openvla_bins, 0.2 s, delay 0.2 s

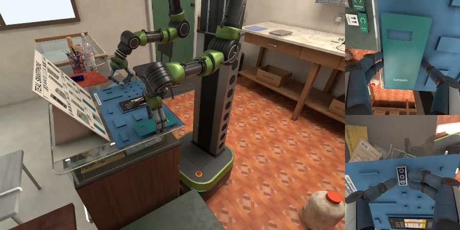R -280 -173 1059, -3 83 56, 87 -26 42, 22, tips 0 -20 130, 12 19 131, -12 19 131. L -70 30 778, 3 81 59, -49 -50 71, 80, tips 0 49 146, 12 -48 146, -12 -48 146. Base. Camera 501, -3 -81 -59

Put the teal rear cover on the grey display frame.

128 128 128 128 128 128 46 128 128 128 128 128 128 128 128 128 125 117 127 128 128 128 124 128 128 128 128 128 128 128 128 128 128 128 128
